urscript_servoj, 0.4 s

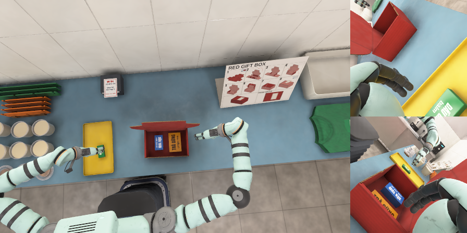R joints 75 101 -75 76 -56 108 42, 445 -447 953, 1 26 -97, 1 97 26, 53, tips 13 6 104, 18 72 106, 3 72 106. L joints 93 78 -85 125 -93 43 144, 446 128 880, 14 0 -99, -9 100 -1, 52, tips 13 -7 104, 18 -71 105, 3 -72 105. Torso joints 167. Base. Camera 344 -296 1990, 21 -2 -98, -12 -99 0
servoj([1.3136, 1.7585, -1.3125, 1.3271, -0.9729, 1.8799, 0.7391]) # right
rq_move(87) # right
set_thumb([0.013, 0.006, 0.104]) # right
set_index([0.018, 0.072, 0.106]) # right
set_middle([0.003, 0.072, 0.106]) # right
servoj([1.6252, 1.3581, -1.4798, 2.1808, -1.6152, 0.7474, 2.5078]) # left
rq_move(90) # left
set_thumb([0.013, -0.007, 0.104]) # left
set_index([0.018, -0.071, 0.105]) # left
set_middle([0.003, -0.072, 0.105]) # left
set_torso([0.167])
set_base([0.000, 0.000, 0.0000])

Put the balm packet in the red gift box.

servoj([1.3140, 1.7592, -1.3123, 1.3285, -0.9731, 1.8791, 0.7402]) # right
rq_move(89) # right
set_thumb([0.013, 0.007, 0.104]) # right
servoj([1.6072, 1.3606, -1.4899, 2.1786, -1.6280, 0.7389, 2.5020]) # left
rq_move(89) # left
set_base([0.000, 0.000, 0.0005])
